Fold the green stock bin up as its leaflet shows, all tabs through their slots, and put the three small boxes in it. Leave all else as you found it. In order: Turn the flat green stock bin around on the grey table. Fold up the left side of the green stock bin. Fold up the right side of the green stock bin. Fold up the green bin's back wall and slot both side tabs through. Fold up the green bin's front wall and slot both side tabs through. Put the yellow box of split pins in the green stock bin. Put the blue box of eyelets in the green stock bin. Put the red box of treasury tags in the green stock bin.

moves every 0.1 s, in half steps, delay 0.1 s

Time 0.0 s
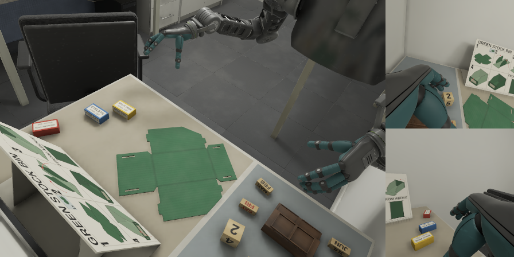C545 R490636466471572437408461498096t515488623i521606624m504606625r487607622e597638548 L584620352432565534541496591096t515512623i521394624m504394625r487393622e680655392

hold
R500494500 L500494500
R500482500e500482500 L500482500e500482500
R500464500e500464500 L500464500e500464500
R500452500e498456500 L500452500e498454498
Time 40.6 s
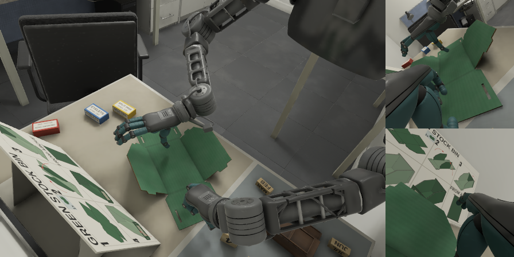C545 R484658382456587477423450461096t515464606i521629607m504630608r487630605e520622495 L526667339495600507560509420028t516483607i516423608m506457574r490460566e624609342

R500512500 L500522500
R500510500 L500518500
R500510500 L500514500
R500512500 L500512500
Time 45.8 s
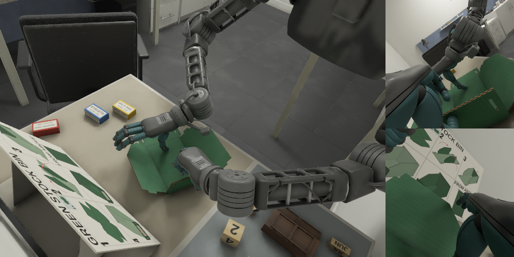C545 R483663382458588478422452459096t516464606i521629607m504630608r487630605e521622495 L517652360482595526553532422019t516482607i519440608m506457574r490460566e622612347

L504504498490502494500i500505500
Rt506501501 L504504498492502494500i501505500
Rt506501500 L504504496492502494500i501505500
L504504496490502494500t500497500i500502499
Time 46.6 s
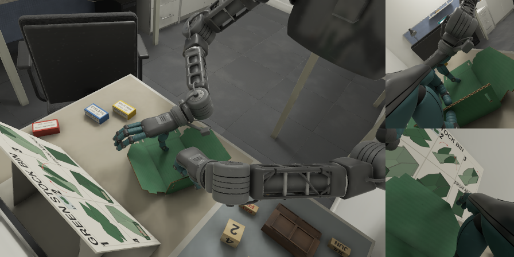C545 R483663382458588478422452459096t515463605i521629607m504630608r487630605e521622495 L518653359490598516553519418000t517470605i521455602m506457571r490460563e620609345

Lt502483493i502513493m500500497r500500497
Rt505500500 Li503515491m500500497r500500497
Lt502485491m500500497r500500497
Rt505500499 Li504516488m500500497r500499497
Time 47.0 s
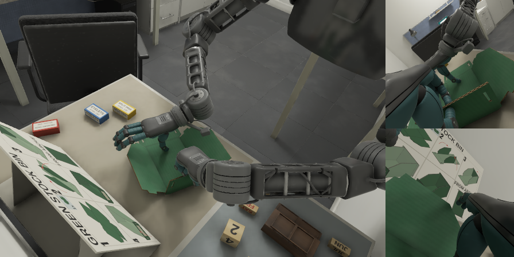C545 R483663382457588478422452459096t515463605i521629607m504630608r487630605e521622494 L518652359489598516553519418000t517467607i520453605m506457568r490460560e620609345

L502512498t503485489m500500497
R504510500t505499499 L502518498
R508486504494502504500 Lm500499498r499499498
R510456508490502504500
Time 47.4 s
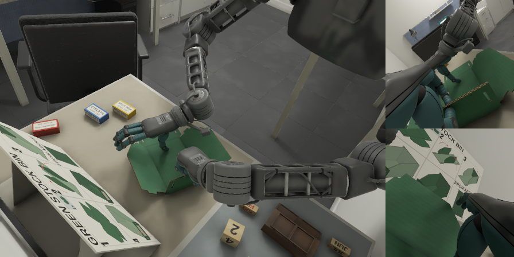C545 R483663382458588478422452459096t515464605i521629607m504630608r487630605e521622494 L518652358489598516553520418000t517467607i520453605m506457565r490459558e620609345

R514426514488500502500t501499500e487484526 Li504515489m500499498r500499499
R524410519486498500500t497500501e483478530 L500516504
R545416523484500500500e495486532
R567432526480502499500e509498530
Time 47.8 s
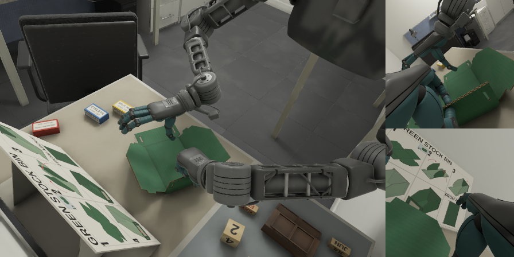C545 R490645385458585468422448465096t517463606i521629607m504630608r487630605e519619501 L518653358489598516553520418000t517467607i520453605m506455563r490457556e620609345

R581448528480502499500t499500500e517506528
R587462530482502502500t499500500e523512525
R593484528486502502500e532518519
R595504527488502502500e540524515
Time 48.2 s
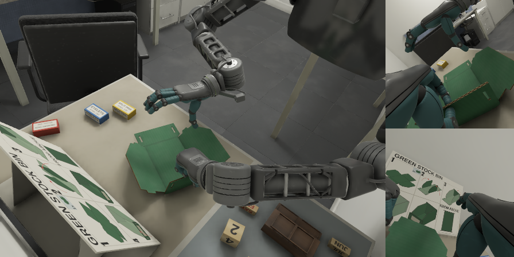C545 R508636391457579457422443473096t515463606i521630607m504630608r487630605e524621507 L518653358489598516553520418000t517467607i520453605m506455563r490457556e620609345

R589518524490500502500e542526513
R577524522492500502500e538524509
R548534513e526516505
R516540504e514508502
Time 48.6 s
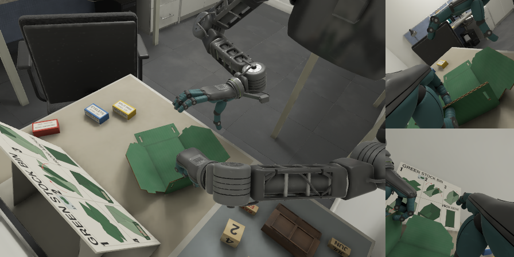C545 R524641395455576453423441477096t515463606i521630607m504630608r487630605e531626509 L518653358489598516553520418000t517467607i520453605m506455563r490457556e620609345

R494540496e504502500
R482530492502500498500
R468506485504498494500
R458484481504498490500
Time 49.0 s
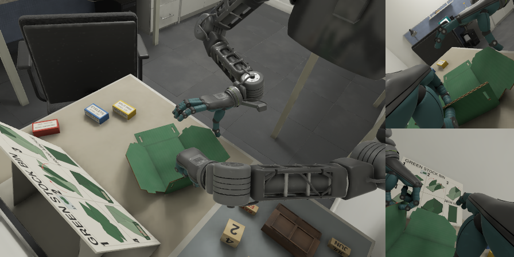C545 R520646392457578454422443476096t515463606i521629607m504630608r487630605e531626508 L518653358489598516553520418000t517467607i520453605m506455563r490457556e620609345

R455476477506496488500
R453480475508496486500
R449490473510496484500e467484477
R447500471511494480500t499501500
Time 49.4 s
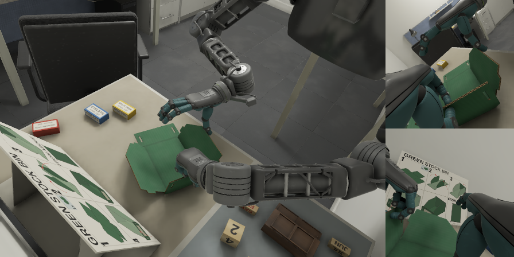C545 R511642387468585458417453470096t516463606i521629607m504630608r487630605e525623504 L518653358489598516553520418000t517467607i520453605m506455563r490457556e620609345

R447506471511494478500
R451512471513494478500t498501500
R453518471513492476500
R453522471513492474500
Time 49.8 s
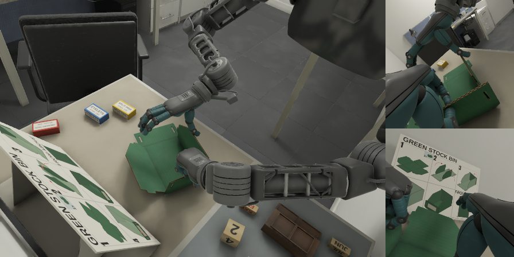C545 R501644380486592465412472462096t515463605i521630607m504630608r487630605e519620498 L518653358489598516553519418000t517467607i520453605m506455563r490457556e620609345

R457526475513492476500
R461530477511492480500e479486469
R465530479508494484500
R468528483506496486500t499502502
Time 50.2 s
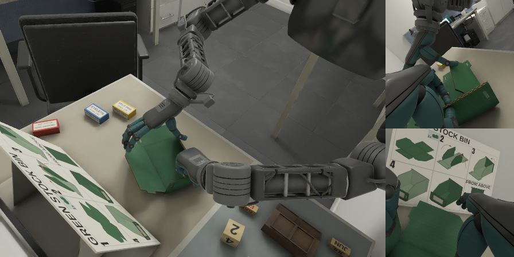C545 R493650375503596473411490456096t515463605i521630607m504630608r487630605e515618491 L518653358489598516553520418000t517467607i520453604m506455563r490457556e620609345

R484524490506496484500
R496518496508496482500
R500516498510494482500
R504514500508494484500
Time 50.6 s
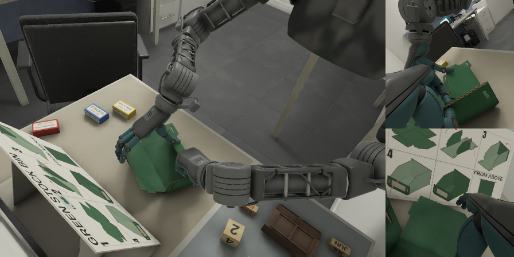C545 R491655373516596479412504452096t514464606i521630607m504630608r487630605e514617486 L518653358489598516553520418000t517467607i520453605m506455563r490457556e620609345

R518506508
R532498517t500500501
R539492521498502506500t501500500
R541490521496504510500
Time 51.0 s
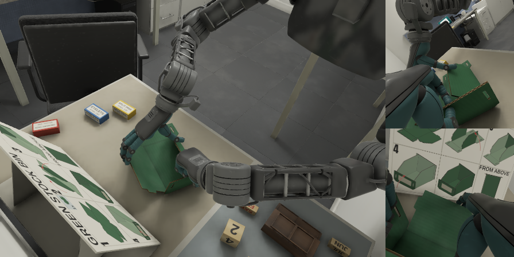C545 R496654375518596480413507452096t515464607i522631606m504631608r487631604e514617488 L518653358489598516553520418000t517467607i520453604m506455563r490457556e620609345

R543490521496504512500
R543492521496502510500
R541496523496502508500i499497502
R537502523496502506500
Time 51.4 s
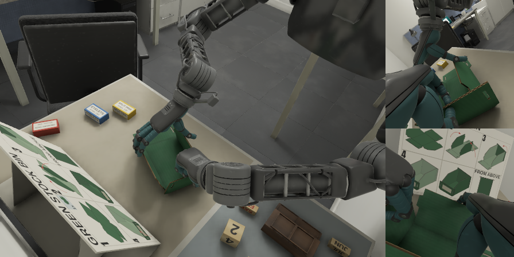C545 R504651379510597476411498454096t515464606i521631606m504631608r487631604e516619493 L518653358489598516553520418000t517467607i520453604m506455563r490457556e620609345

R531506525498502506500i499496502e505500524
R521504525
R510504518i499497502
hold
